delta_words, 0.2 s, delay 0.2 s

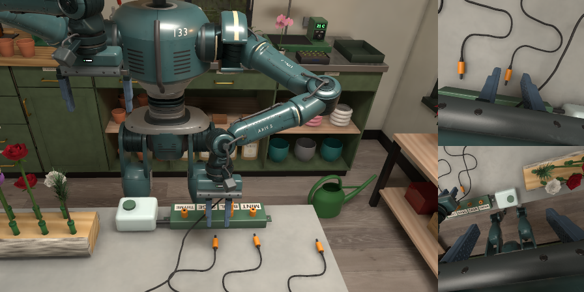R -239 333 630, 0 100 0, -100 0 -6, 110. L 23 635 593, 1 95 -32, -100 0 -4, 34. Base. Camera 1562, 2 56 83, 100 -4 0

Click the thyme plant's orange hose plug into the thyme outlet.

R right 0 L down 37 near 6 tipaway 17 tipleft 1 B500500500
